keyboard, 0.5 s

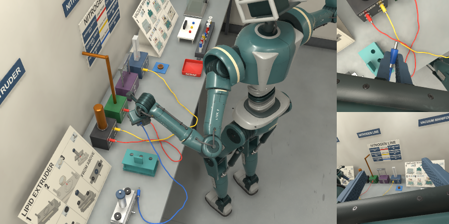R 507 839 1598, -100 7 4, 4 -3 100, 110. L -134 1252 987, -17 94 30, 87 1 49, 12. Base. Camera 1497, -1 77 64, 100 1 0

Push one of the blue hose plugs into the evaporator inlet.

L> d9 f20 w118 i2 q12 l1 x12
